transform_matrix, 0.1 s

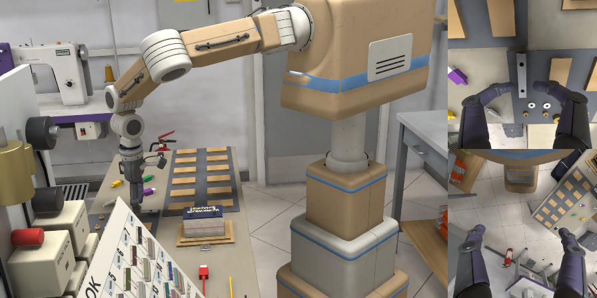R 283 30 528, 0 0 -100, 0 100 0, 126, tips 0 -74 146, 0 74 147. L 207 611 32, 0 -1 -100, -82 57 -1, 27, tips 0 24 130, 0 -19 131. Base. Camera -804 1058 623, 75 -55 -38, -61 -79 -6
right matrix: -1.000 0.000 -0.004 0.283 0.000 1.000 -0.001 0.030 0.004 -0.001 -1.000 0.528; gripper: 0.126; thumb: 0.000 -0.074 0.146; index: 0.000 0.074 0.147
left matrix: -0.568 -0.823 0.003 0.207 -0.823 0.568 -0.007 0.611 0.004 -0.006 -1.000 0.032; gripper: 0.027; thumb: 0.000 0.024 0.130; index: 0.000 -0.019 0.131
base: 0.000 0.000 0.000

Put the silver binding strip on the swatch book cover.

right matrix: -1.000 0.000 -0.004 0.283 0.000 1.000 -0.002 0.030 0.004 -0.002 -1.000 0.528
left matrix: -0.568 -0.823 0.004 0.207 -0.823 0.568 -0.006 0.611 0.002 -0.007 -1.000 0.032; gripper: 0.019; thumb: 0.000 0.019 0.128; index: 0.000 -0.013 0.128
